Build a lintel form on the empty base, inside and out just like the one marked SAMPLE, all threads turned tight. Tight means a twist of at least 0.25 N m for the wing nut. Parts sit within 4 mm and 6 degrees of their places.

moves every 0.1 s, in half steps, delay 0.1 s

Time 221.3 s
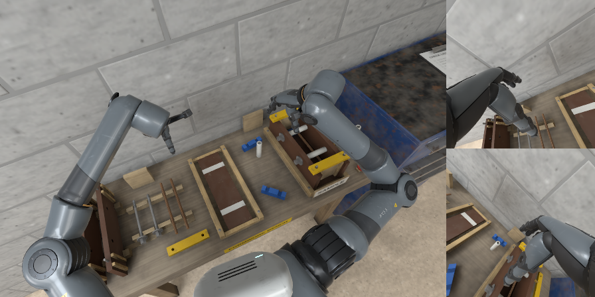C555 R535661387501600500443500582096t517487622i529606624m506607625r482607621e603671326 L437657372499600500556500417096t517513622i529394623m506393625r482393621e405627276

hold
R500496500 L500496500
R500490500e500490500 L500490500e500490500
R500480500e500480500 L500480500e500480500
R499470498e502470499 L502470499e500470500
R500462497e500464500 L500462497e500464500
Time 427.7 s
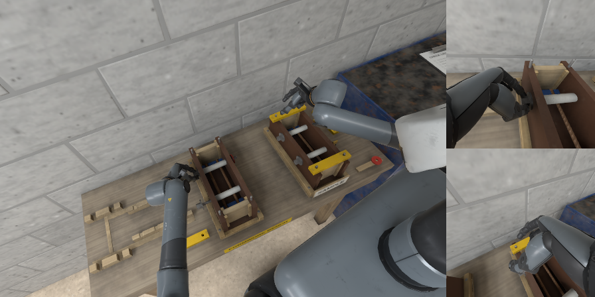C555 R545669415442581511537515592034t517512623i527580625m506544575r487540567e638643335 L451714369559577525553487417008t517473623i524442625m506455564r486457556e458663249

R577456550501510492500 Lt502491499
R576462553501508492500 Lt502491498
R576468556502504493500 Li499510496
R575480562501500492500 Lt502490498
R570492565500496493500e511468512
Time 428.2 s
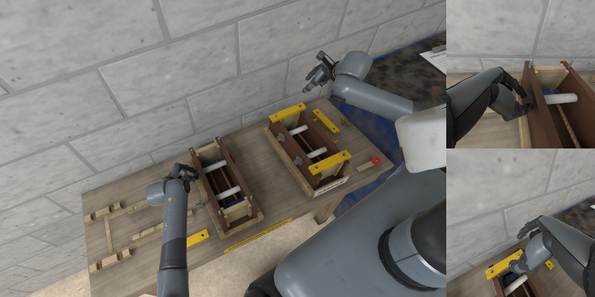C555 R567660430449585514543511590034t517512623i527580625m506544575r487540567e643635336 L451714369559577525553487417007t517472623i524442625m506455564r486457556e458663249

R563510568499492496500
R554530567498488497500
R542552564498488497500
R530570557498488497500
R514584547499492498500
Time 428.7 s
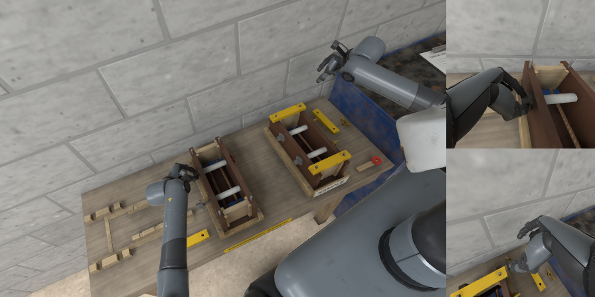C555 R580670447451587506534512593034t517512623i527580625m506544575r487540567e641632342 L451714369559577525553487417007t517472623i524442625m506455564r486457556e458663249

R504594539500496500500
R494600532
R486600525
R481602519
R481602514
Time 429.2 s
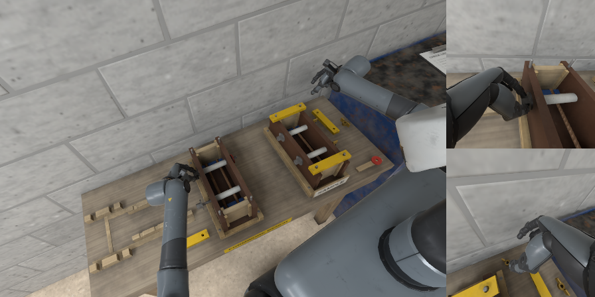C555 R579697456450587505531513594034t517512623i527580625m506544575r487540567e629642346 L451714369559577525553487417007t517472623i524442625m506455564r486457556e458663249

R477602509e448530514
R476602508e442528515
R479588505
R481574501
R486552501
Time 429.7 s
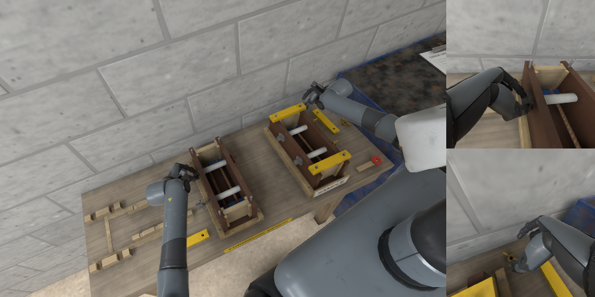C555 R574722459450587505531513594034t517512623i527580625m506544575r487540567e614649350 L451714369559577525553487417007t517472624i524442625m506455564r486457556e458663249

R490530500
R494516499
R499508498499500498500 Lt501493498i499507498
hold
hold
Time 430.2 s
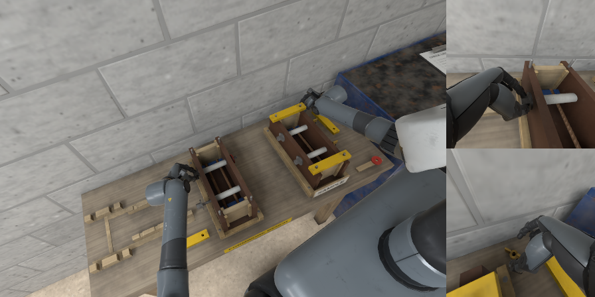C555 R573726459451587505531513594034t517512623i527580625m506544575r487540567e610650351 L451714369559577525553487417008t517473623i524442625m506455564r486457557e458663249

R500500500 Lr500500501
hold
Lt501492498i499508497
Li499509497
R500500500 Lr500500499
Lt502490498i499510497
Lt502489498i499511496
Lt502487497i499513495
R500500500i500497500 Lt502486496i499514494
R500502500t500502500i500495500
R499506498 Lt502484496i499515494
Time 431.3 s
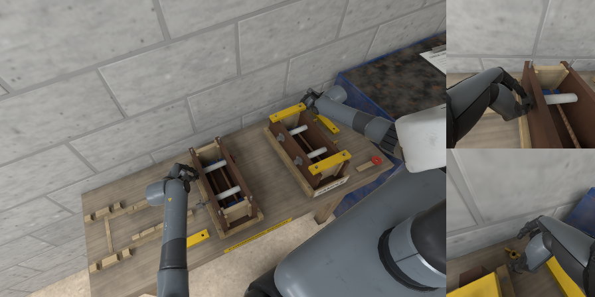C555 R573726459451587505531513594033t517512624i526579625m506544575r487540567e609650351 L451714369559577525554487417007t517472623i524443625m506455564r486457556e458663249

R497512500t500504500i500495500
R496516501503498500500t500504500i500496500
R494522499t500504500i500496500
R494526499t500504500i500496500
R496524501t500504500i500496500
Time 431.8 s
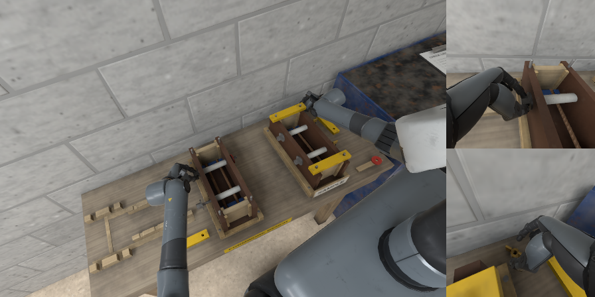C555 R571731458451587505530512595024t517517624i526572625m506544575r487540567e604650352 L451714369559577525554487417007t516472623i524443625m506455564r486457556e458663249

R496518501t500504500i500496500
R497514500t500504500i500496500
R498510501t500504500i500496500
R500506500t500504500i500496500
Rt500504500i500496500
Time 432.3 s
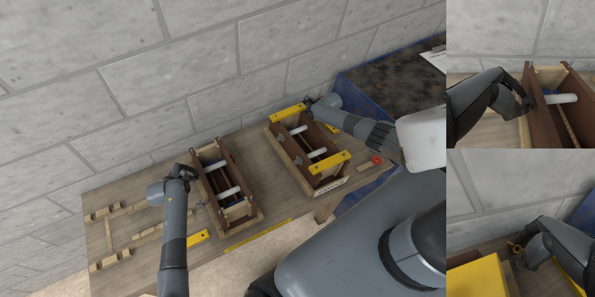C555 R570735459451587505530512595016t517523624i525566625m506544575r487540567e600650354 L451714369559577525554487417007t516472623i524443625m506455564r486457556e458663249

Rt500504500i500496500
Rt500505500i500496500
Ri500496500
Rt500505500i500496500
Rt500503499i500497499
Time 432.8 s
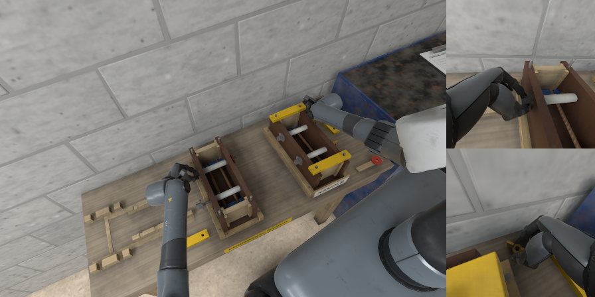C555 R570735459451587505530512595008t517528624i525561625m506544575r487540567e600650354 L451714369559577525554487417007t516472623i524443625m506455564r486457556e458663249

Rt500510497i499490496m500499498r500500498
Rt502517494i499484493m500500497r500500497
R500500500t501513496i499488495
Rt502515496i499487495m500500497r500500497
Rt501508498i499493498m500500497r500500497
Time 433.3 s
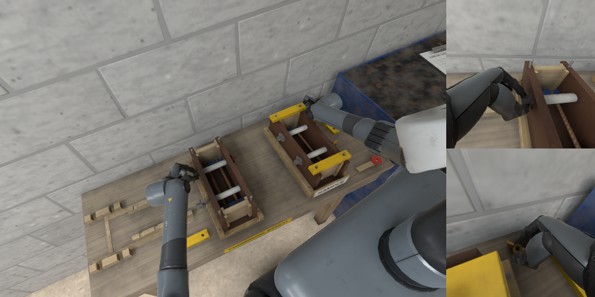C555 R570735459451587505530512595006t516529623i525560624m506544571r487540563e600650354 L451714369559577525554487417007t516472623i524443625m506455564r486457556e458663249

Rm500500497
Rm500500497r500500497
R500498500t502507499m500500497
R500488500m500500497r500501497
R500476500498500501500
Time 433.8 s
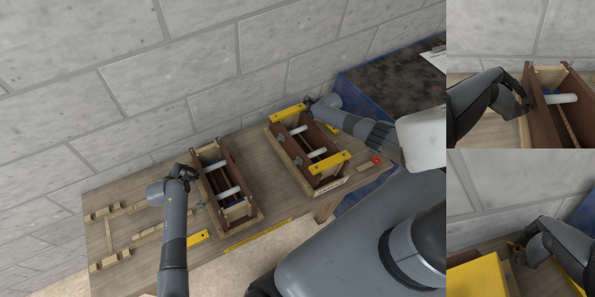C555 R570734459451587505530512595007t516529623i525560625m506544566r487541559e601650353 L451714369559577525554487417007t516472623i524443625m506455564r486457556e458663249

R501456502495500504500t502508498m500500497r500501498
R498436501493502508500
R498418501488504511500t502509498i499492497m500501498r500501499
R497404500483504515500t502511497i499490496
R494396499480504517500t502513496i499488495r500501499e547462510
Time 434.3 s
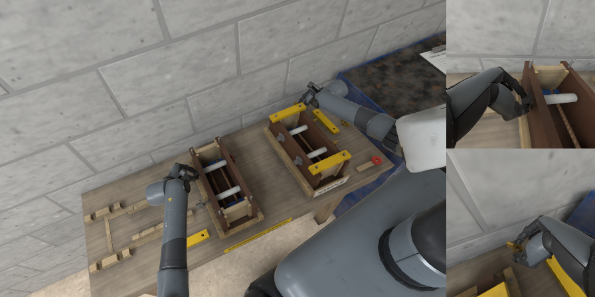C555 R570715459444583499532522592007t517529623i525560624m506545563r487542557e614647352 L451714369559577525554487417007t516472623i524443625m506455564r486457556e458663249

R492396499479504518500t503515496i499486495
R487394499477504519500t503516495i499484494
R484394495474506519500t504518494i499483493
R481396491471508521500
R476398488468508521500t504517495
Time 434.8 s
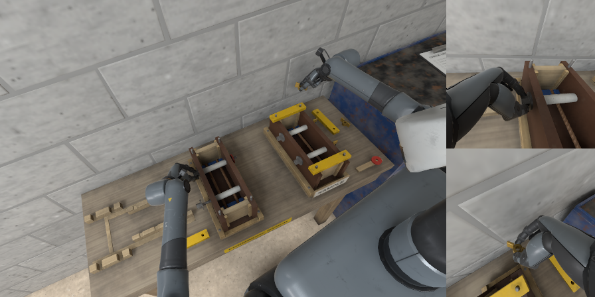C555 R566684457428568485532551580006t516530623i525560624m506545563r486543556e620637356 L451714369559577525554487417007t516472623i524443625m506455564r486457556e458663249

R470406480465508520500i499482493
R465412473461512521500
R460424465458514524500
R456436458457516522500e497484510
R452458448455518520500
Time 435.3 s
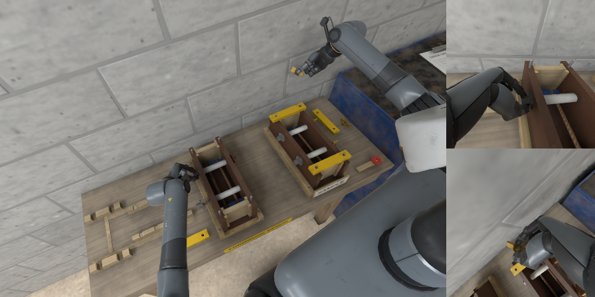C555 R556664448416548475528579555006t516530623i525560624m506545563r486543556e620632360 L451714369559577525554487417007t516472623i524443625m506455564r486457556e458663249

R447474442457518519500
R443498433456520518500
R441514429456522518500
R440530425459522515500
R442542424462522513500
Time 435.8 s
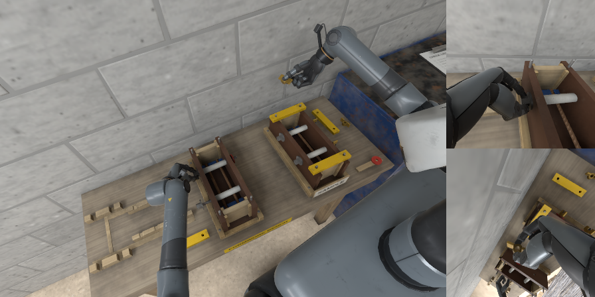C555 R540663430405524480521597514006t516530623i525560624m506545563r486543556e621639354 L451714369559577525554487417007t516472623i524443625m506455564r486457556e458663249

R446552426465522510500
R445560429468520511500
R446566430470520510500 Lt504484496
R447568432473520507500t505517495
R450572435478520507500
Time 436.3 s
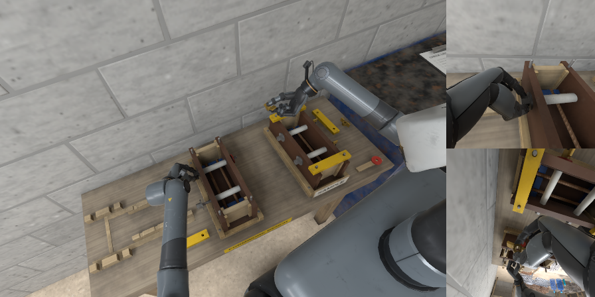C555 R525679411401511495512597481006t516530623i525560624m506545563r486543556e620652342 L451714369559577525554487417007t517472624i524443625m506455564r486457556e458663249

R451572440480518507500
R451576440482516506500
R447576442485514503500
R446576447490510503500
R449576451494506502500e473524477
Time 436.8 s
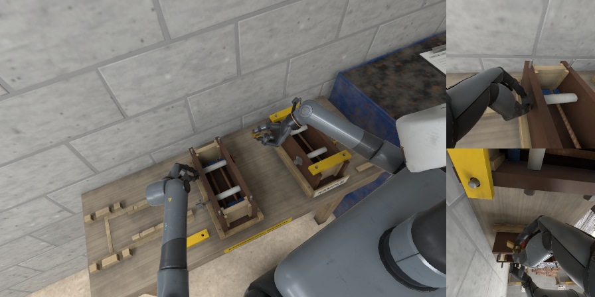C555 R510700396401506508503594465006t517530623i525560624m506545563r486543556e614662330 L451714369559577525553487417007t517472624i524443625m506455564r486457556e458663249

R453568460
R459558468 Lt503487496i499513495
R470538480499500498500
R481522487 Lt502489497i499511496
R492512493 Lt502492498i499509497
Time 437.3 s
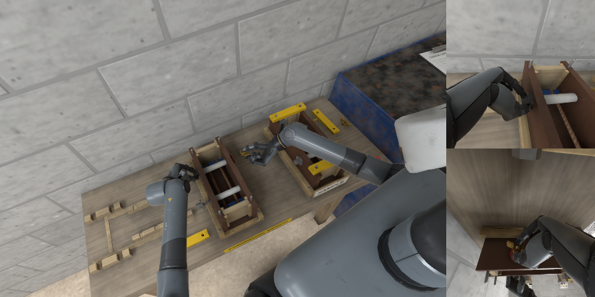C555 R500713388401506509503593464006t517530623i525560624m506545563r486543556e608666328 L451714369559577525553487417007t517472623i524443625m506455564r486457556e458663249

R498504497 Lt502493499i499507498
Lt502493498
R500500500 Lr500500501
hold
hold
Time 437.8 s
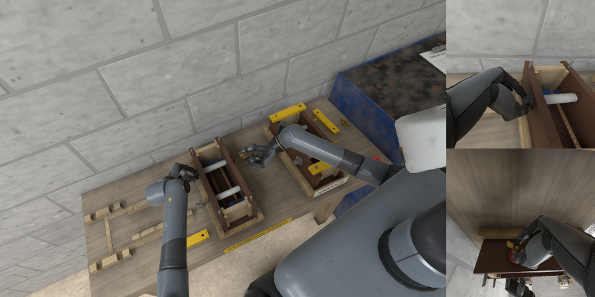C555 R500714388401507509503593464006t517530623i525560624m506545563r486543556e607666328 L451714369559577525553487417008t517472623i524442626m506455564r486457557e458663249

hold
R500500500
R496500498502502499500
R492498496
R491498494500502497500
R489498495502500496500
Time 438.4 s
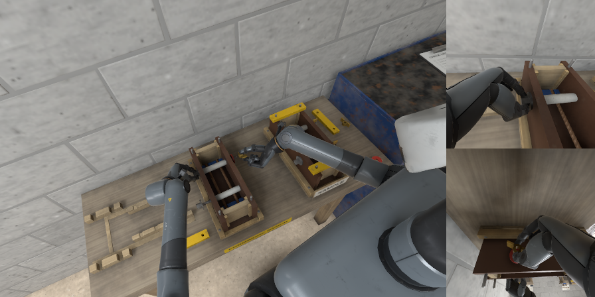C555 R498714387401508510504593464006t517530623i525560624m506545563r486543556e607667327 L451714369559577525553487417008t517472623i524442626m506455564r486457557e458663249

R489500495
R489500495
R490500497
R492498496
R491498494
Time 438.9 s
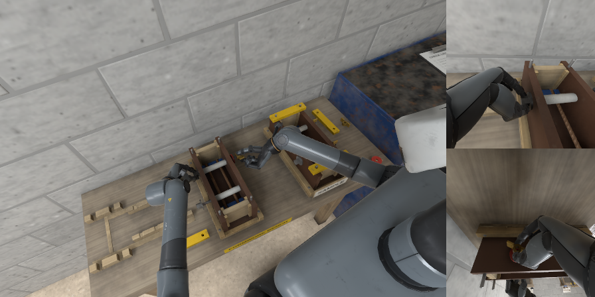C555 R496714386401509510505594465006t517530623i525560624m506545563r486543556e605667327 L451714369559577525553487417008t517473623i524442626m506455564r486457557e458663249

R488500494
R489500495
R492500496
R492500496
R489500495
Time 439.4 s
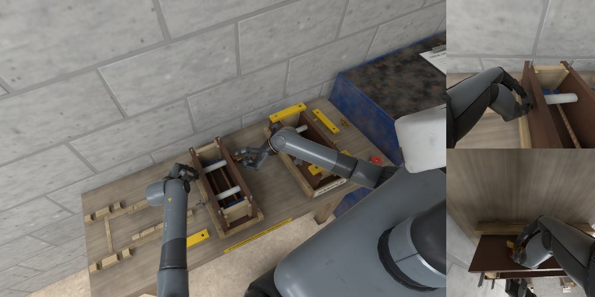C555 R493714385401509510505594465006t517530623i525560624m506545563r486543556e603667327 L451714369559577525553487417008t517472623i524442626m506455564r486457557e458663249

R489500495
R491500494
R492500496
R500500500 L500500500t501490498i499511496
Lr500500499
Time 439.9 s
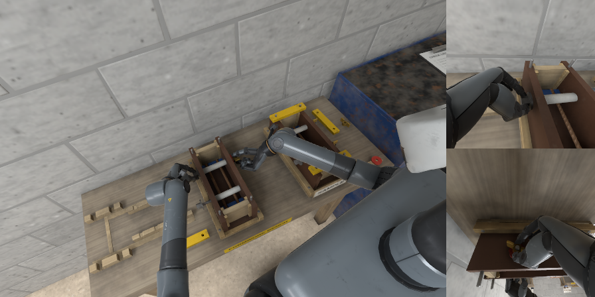C555 R492714384401509510505594465006t517530623i525560624m506545563r486543556e603668327 L451714369559577525554487417007t517472623i524442626m506455564r486457557e457663249

hold
Lt501489498
hold
hold
Rt504514496i499485494 Lt502489497i499512495
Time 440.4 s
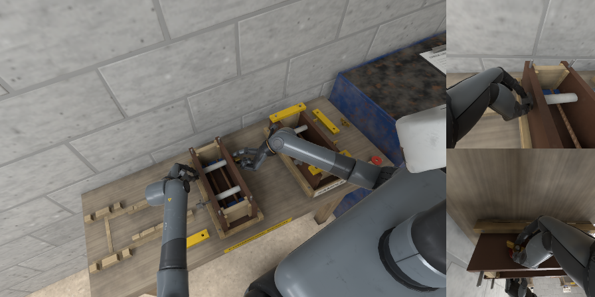C555 R492714384401509510505594465006t517530623i525560624m506545563r486543556e603668327 L451714369559577525554487417007t517472624i524442625m506455564r486457556e457663249

R499500498t501505499i499494498 Lt502482494i498518492r500500501
Rt500499500i500501500 Lt504473490i498527486m500500501
Rt500499500 Lt504469487i498530483
Rt500499500i500502500 Lm500500499
Rt500498500i500502500 Lt505469487i498531483m500500499r500500499
R505500504t501495500i501506500m500500501r500500501
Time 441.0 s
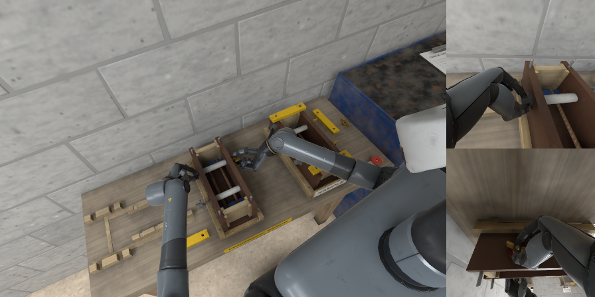C555 R491714384401509510505594465010t517527623i525562625m506545563r486543556e603668327 L451714369559577526554487417006t516471623i524443625m506455564r486457557e458663249

R516500508t500489500i501512500m500499505r500499505
R527500513502500499500t500485500i501516500m500498507
R529500513504498499500t500484500i502517500m500498508r500499505
R525500511512492499500m500500506r500499505
R518498507519488499500m500501504r500499505
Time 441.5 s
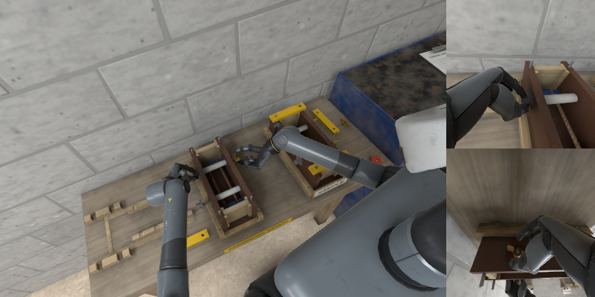C555 R497714387401509509506595468035t517511624i527581625m506543571r487541562e606667327 L451714369559577526554487417005t516471623i524443625m506455563r486457556e458663249

R508498504524484499500t500498500m500501503r500499504
R505498504529480499500
R502498503530480497500
R501498502532480499500
R501496502530480500500
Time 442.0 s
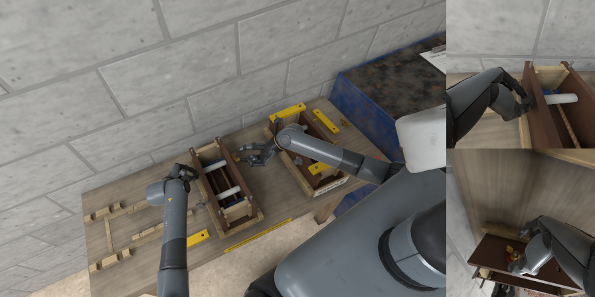C555 R499713387401510494511599495041t517507623i527584625m506544575r487540567e609665329 L451714369559577526554487417005t516471623i524443625m506455563r486457556e458663249

R501496502529480499500
R501498502530480497500
R501498502532482499500
R500496500530482500500
R502496499529480499500
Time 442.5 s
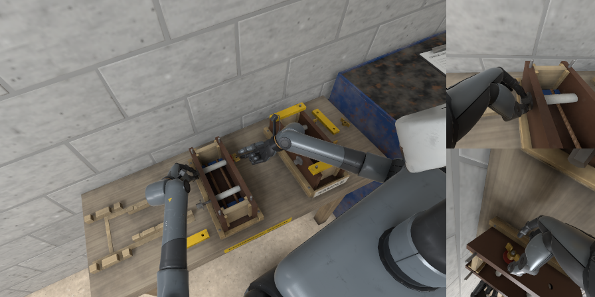C555 R499713387403515479509596526041t517507623i527584625m506544575r487540567e611663331 L451714369559577526554487417005t516471623i524443625m506455563r486457556e458663249

R503496500530480497500
R500496500530480497500
R500496500530480500500
R501496502530480500500
R503496500529480499500
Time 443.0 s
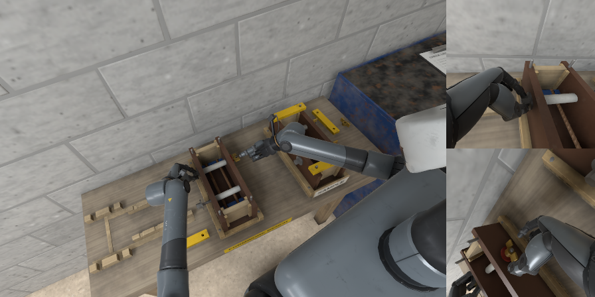C555 R500712387409524466503584554041t517507623i527584625m506544575r487540567e613661333 L451714369559577526554487417005t516471623i524443625m506455563r486457556e458663249

R500496500530480497500e511488512
R500496500532482499500
R500496500530482500500
R502496499529480499500
R500494500529480499500
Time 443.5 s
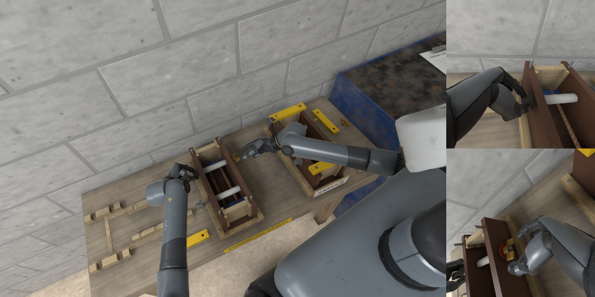C555 R500712386417537459491565575041t517507624i527584625m506544575r487540567e616659336 L451714369559577526554487417005t516471623i524443625m506455563r486457556e458663249

R500496500529480499500
R502496499532480499500
R500496497532480499500
R500498497529480499500
R500496500529480499500
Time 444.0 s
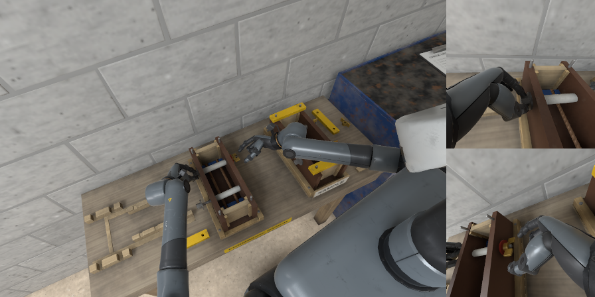C555 R501711386426550456476541588041t517507624i527584625m506544575r487540567e618656338 L451714369559577526554487417005t516471623i524443625m506455563r486457556e458663249

R499494498529482499500
R498496497527482500500
R494498495524484499500
R484500492517490500500
R477500489507494500500
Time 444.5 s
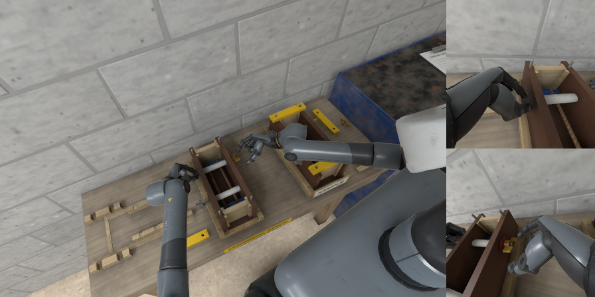C555 R500711385433562459461519590041t517507624i527584625m506544575r487540567e618656339 L451714369559577526554487417005t516471623i524443625m506455563r486457556e458663249

R480502493503498500500
R486504495
R493512498
R497522500
R502532493
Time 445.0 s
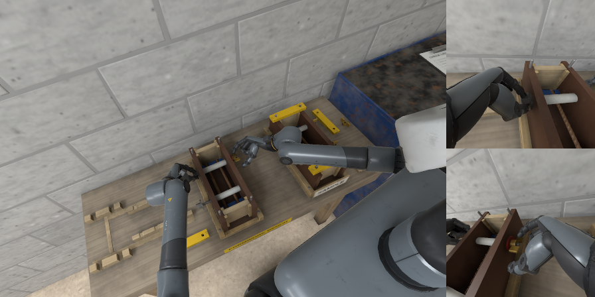C555 R496713384434563459460517590041t517507624i527584625m506544575r487540567e614658339 L451714369559577526554487417005t516471623i524443625m506455563r486457556e458663249

R507536485
R506524488
hold
hold
R507506482
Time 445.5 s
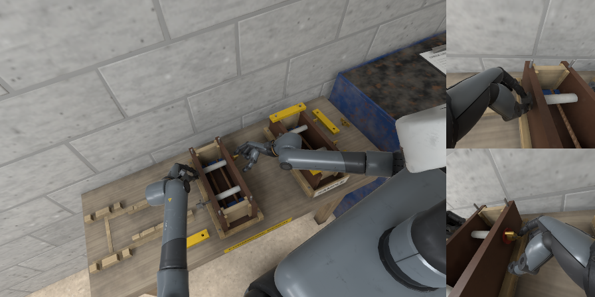C555 R497718382434563459460516590041t517507624i527586625m506544575r487540567e614659337 L451714369559577525554487417005t516471623i524443625m506455563r486457556e458663249

R514508465i500499501
R518498460
R516482464i500497501 Lt506469488
R509468476i500495500
R502458486i499493500e518490501
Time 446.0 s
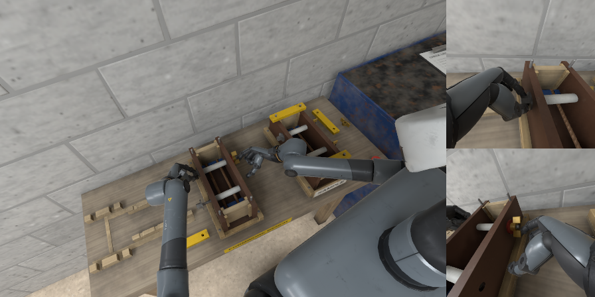C555 R501717375434563459461517590043t517507623i527589625m506544575r487540567e620661329 L450714369559577525554486417005t516471623i524443625m506455563r486457556e457663249

R494456499
R488458514i500495500
R483464527
R480478537
R478500538i500502500
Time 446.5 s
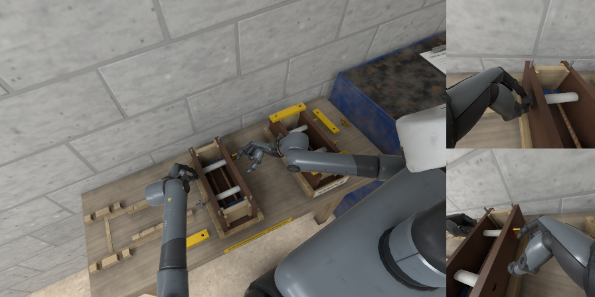C555 R499708378434563459461517590039t517507624i527580625m506544575r487540567e619658335 L450714369559577525554486417006t517471623i524443625m506455563r486457556e457663249

R480516534i500504500
R488530524i501506500
R495540514i501508500
R502546496i501511500
R507540482i501506500
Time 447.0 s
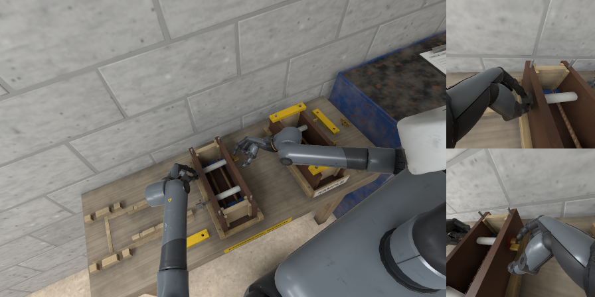C555 R496715383434563459460516590040t517507624i527585625m506544575r487540567e614659338 L450714369559577526554487417005t517471623i524443625m506455563r486457556e458663249

R513526471
R517512463
R517492463i500498500
R515478467i500496500
R509466478i499494500
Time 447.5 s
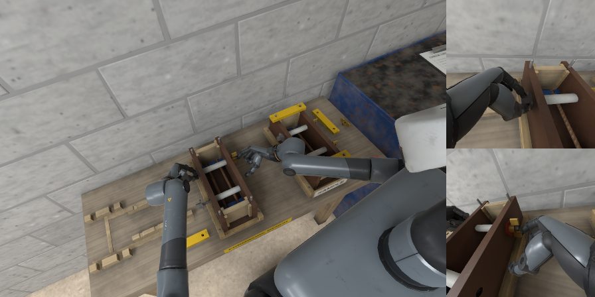C555 R500718375434563459460517590044t517507623i528592625m506544575r487540567e619661330 L450714369559577525554486417005t516471623i524443625m506455563r486457556e457663249

R502458489i499492500
R494454505i499492500
R489458518i499494500
R483470530
R478482538i500500501
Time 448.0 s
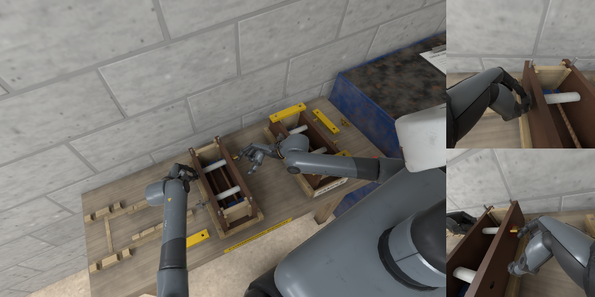C555 R500709376434563459461517590039t517507623i527581624m506544575r487540567e620659332 L450714369559577525554486417006t517471623i524443625m506455563r486457556e457663249

R478502538i500502501
R482520533i500504501
R491534522i501506500
R499542508i501509500
R504548492i501512500
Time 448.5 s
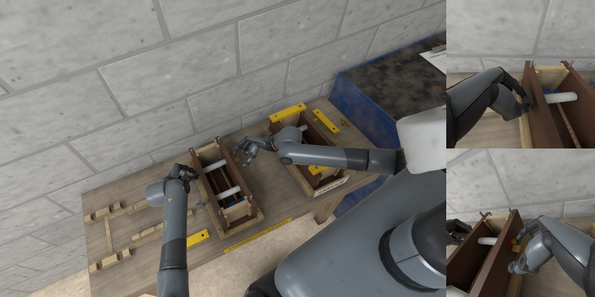C555 R496711384433562459460515590037t517507624i526577625m506544575r487540567e614659338 L450714368559577526554487417006t517471623i524443625m506455563r486457556e458663249

R509544478i501508500
R514524468e515508479
R517504463e522504476
R517488463i500497500
R514476468i500495500
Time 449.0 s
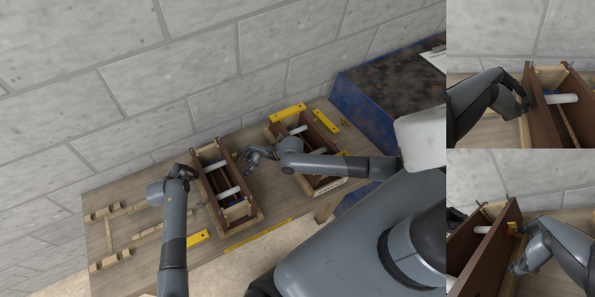C555 R499719377434563459460517590045t517507623i528592625m506544575r487540567e618661331 L451714369559577525554486417005t516471623i524443625m506455563r486457556e457663249

R507464482i499493500
R501456494i499492500
R493456508i499492500
R487462522
R480472534i500498500
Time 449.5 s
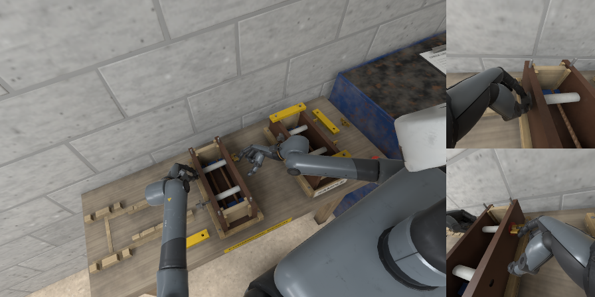C555 R500710375434563459461518590040t517507623i527582625m506544575r487540567e620659331 L450714369559577525554486417005t516471623i524443625m506455563r486457556e457663249

R478488538
R482508536i500503500
R485522531
R491536519i501507501
R498546504i501509501
